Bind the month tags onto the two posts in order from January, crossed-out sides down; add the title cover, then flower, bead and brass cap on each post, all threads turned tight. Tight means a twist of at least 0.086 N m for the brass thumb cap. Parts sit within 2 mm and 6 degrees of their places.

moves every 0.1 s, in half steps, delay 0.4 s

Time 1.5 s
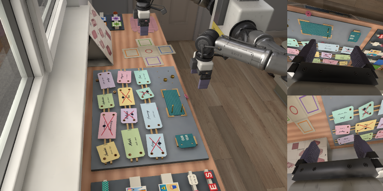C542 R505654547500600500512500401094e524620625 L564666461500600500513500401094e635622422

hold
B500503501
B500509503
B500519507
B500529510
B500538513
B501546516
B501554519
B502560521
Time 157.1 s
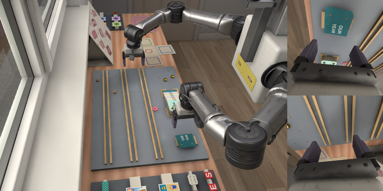C542 R493700537500600500401500488088e551650595 L551705431500600500401500486088e575640355

hold
L500500500
hold
hold
hold
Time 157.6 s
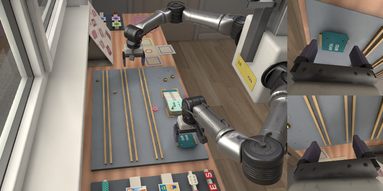C542 R494700537500600500401500488088e551650595 L552712421500600500401500485088e583644348

L498498501
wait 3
L501520502e494504505
L503536503e491508505
L503538500e492518506
L501528502e494514502
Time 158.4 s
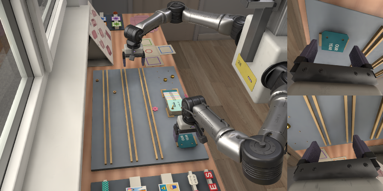C542 R494700537500600500401500488088e551650595 L552711421500600500401500485088e583644349

L500518500
hold
hold
hold
L500500500500498500481
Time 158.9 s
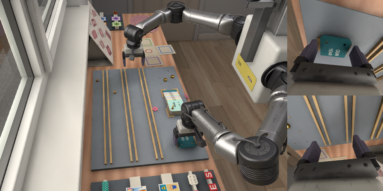C542 R494700537500600500401500488088e551650595 L552719422500600500401500485088e581647350

hold
L500500500500500500500
hold
hold
hold
L500484500
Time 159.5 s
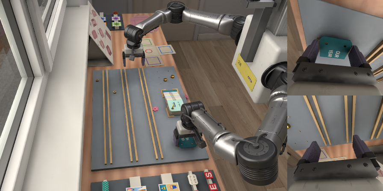C542 R494700537500600500401500488088e551650595 L552719422500600500401500484078e581647350

L500454500
L499432514
L496428538
L492442567
L489468588500502500500e428476564
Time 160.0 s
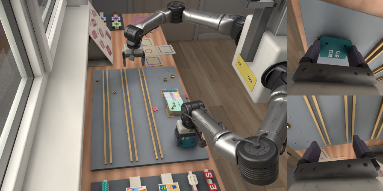C542 R494700537500600500401500488088e551650595 L552715422500600500401500485075e582645349

L488488600e420484579
L489498601500502500500e422492587
L489500601
L489498601502502499500
L490500596
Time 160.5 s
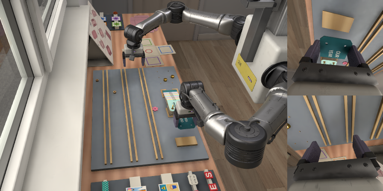C542 R493700537500600500401500488088e551650595 L550703439500600500401500485075e568638362

L489506586
L492512567501502502500
L495518544
L498516520e491504523
L500508506
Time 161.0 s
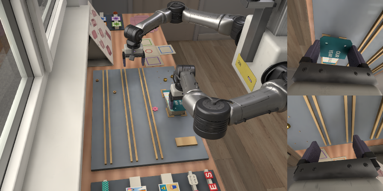C542 R493700537500600500401500488088e551650595 L547703465501600500401501486075e552639385

hold
hold
hold
L500502500
L500504500
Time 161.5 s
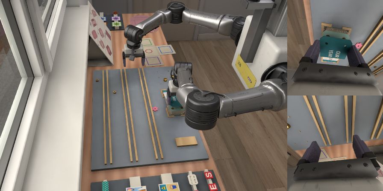C542 R494700537500600500401500488088e551650595 L547706471500600500401500487075e550640391

L500508500
L501510502
L501512502
L498512501500502500500
L497510500
L500510500
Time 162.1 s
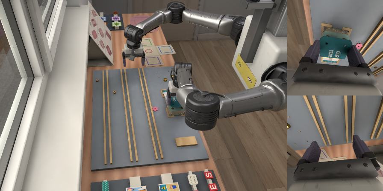C542 R494700537500600500401500488088e551650595 L547707471500600500401500487075e550641391

L502512499
L500500500
hold
hold
hold
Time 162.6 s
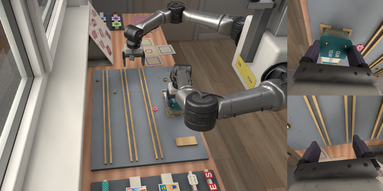C542 R493700537500600500401500488088e551650595 L546709471500600500401500488075e549642392

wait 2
L502500499
hold
L503500500
L503502500
L500504500
L500508500
